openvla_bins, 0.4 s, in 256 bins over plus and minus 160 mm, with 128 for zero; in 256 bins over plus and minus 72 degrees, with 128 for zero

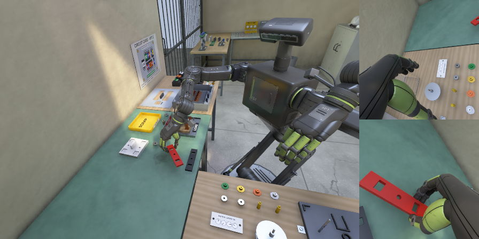R -42 143 849, 11 84 53, -92 29 -27, 28, tips 15 26 124, 23 69 125, 7 69 125, -10 42 56, -22 42 51. L 326 79 475, 8 81 58, 93 -27 25, 96, tips 15 12 123, 21 -106 124, 4 -106 125, -13 -107 122, -28 -104 102. Base. Camera 1537, -8 -81 -58

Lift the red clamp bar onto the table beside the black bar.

126 180 111 127 116 119 36 128 128 128 128 128 128 128 128 128 128 128 128 128 128 128 128 128 128 128 128 128 255 128 128 128 128 128 128 128 128 128 128 128 128 128 128 128 128 128 128
